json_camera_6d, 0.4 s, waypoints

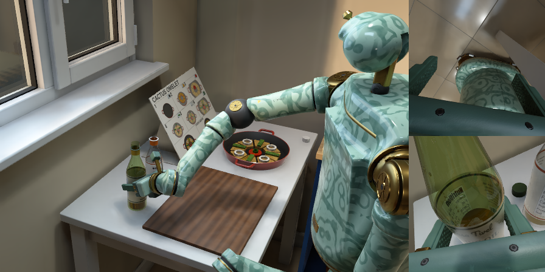R -232 154 1442, -69 7 72, 67 -32 67, 63. L 55 496 1119, -4 89 46, 4 -46 89, 110. Base. Camera 1662, 4 -89 -46
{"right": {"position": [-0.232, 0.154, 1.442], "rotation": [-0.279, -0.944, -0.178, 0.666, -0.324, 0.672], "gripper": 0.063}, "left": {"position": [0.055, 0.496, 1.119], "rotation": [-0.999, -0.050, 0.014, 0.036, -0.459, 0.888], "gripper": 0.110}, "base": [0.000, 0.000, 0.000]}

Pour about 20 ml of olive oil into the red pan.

{"right": {"position": [-0.234, 0.158, 1.445], "rotation": [-0.282, -0.943, -0.178, 0.666, -0.326, 0.671], "gripper": 0.053}, "left": {"position": [0.055, 0.496, 1.118], "rotation": [-0.999, -0.051, 0.014, 0.036, -0.459, 0.888], "gripper": 0.110}, "base": [0.000, 0.000, 0.000]}
